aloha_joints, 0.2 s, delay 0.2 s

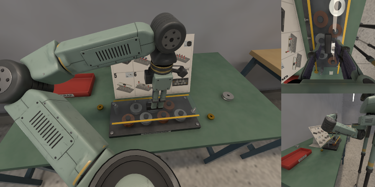R joints -51 106 60 132 58 101 2, 507 -103 142, 0 0 -100, -100 0 0, 39. Torso joints 619. Base. Head -7 49. Camera 234 -10 496, 66 -8 -75, -12 -99 0
[-0.891, 1.848, 1.040, 2.297, 1.005, 1.756, 0.031, 0.33, 0.619, 0.000, 0.000, 0.000, -0.120, 0.848]

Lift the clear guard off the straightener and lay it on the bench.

[-0.892, 1.842, 1.042, 2.302, 1.010, 1.755, 0.039, 0.33, 0.619, 0.000, 0.000, 0.000, -0.121, 0.848]
